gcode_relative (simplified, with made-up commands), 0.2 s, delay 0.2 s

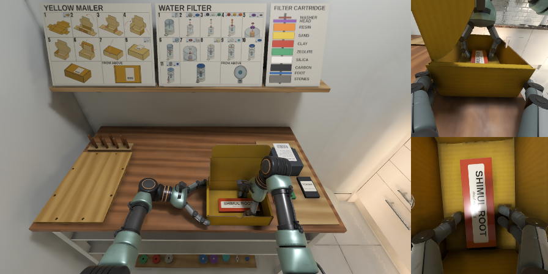R 507 -156 885, 0 28 -96, 100 -1 0, 66, tips 0 -42 146, 12 41 147, -12 41 146. L 510 -10 900, -3 -96 -27, -100 3 0, 126, tips 0 84 140, 12 -81 142, -12 -79 143. Base. Head 0 41. Camera 138 0 1563, 75 0 -66, 0 -100 0

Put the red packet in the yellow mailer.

T1 G91 G1 X-0.3 Y-5.0 Z35.5 A2.5 B-5.2 C-0.1 S66.8
T2 G91 G1 X0.1 Y0.3 Z-0.1
